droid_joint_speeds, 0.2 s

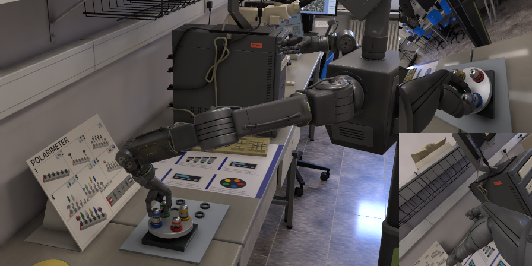R joints 7 43 33 139 70 -68 91, 442 -272 471, 48 86 -15, 87 -49 -6, 81, tips 13 -10 103, 18 89 104, 3 90 105, -11 90 102, -24 88 86. L joints 81 56 -110 61 124 -76 -124, 487 412 101, 10 16 -98, 48 86 19, 20, tips 13 -22 104, 20 -54 105, 5 -55 105, -8 -36 47, -18 -35 42. Torso joints 779. Base. Camera -402 1450 871, 54 -76 -36, -81 -58 0

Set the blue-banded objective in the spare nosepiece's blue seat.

[-0.01, -0.01, 0.00, 0.00, 0.00, 0.00, -0.01, 0.00, 0.000, 0.000, 0.000, 0.000, 0.000, 0.000, 0.000, 0.000, 0.000, 0.000, 0.000, 0.000, 0.000, 0.000, 0.000, 0.51, -0.39, -1.04, 0.01, 0.00, -0.14, -1.70, 0.94, 0.000, 0.000, 0.000, 0.000, 0.000, 0.000, 0.000, 0.000, 0.000, 0.000, 0.000, 0.000, 0.000, 0.000, 0.000, 0.002, 0.000, 0.000, 0.00]
